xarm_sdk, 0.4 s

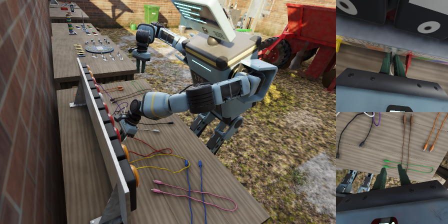R 380 -324 226, 8 2 -100, 41 -91 2, 32. L 651 69 41, 55 -1 -83, -1 -100 0, 12. Base. Camera 790 727 686, -44 -70 -57, -88 47 9
right.set_servo_cartesian([380.4, -323.7, 226.0, 179.0, -4.4, 24.6])
right.set_gripper_position(246)
left.set_servo_cartesian([651.4, 68.9, 41.0, 179.7, -33.5, -0.4])
left.set_gripper_position(91)
base.move(0.0, 0.0, 0.0)

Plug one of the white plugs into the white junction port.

right.set_servo_cartesian([379.9, -323.6, 226.1, 179.0, -4.4, 24.6])
left.set_servo_cartesian([649.4, 67.9, 42.0, 179.8, -33.5, -0.5])
left.set_gripper_position(246)
base.move(-0.2, 0.0, 0.0)
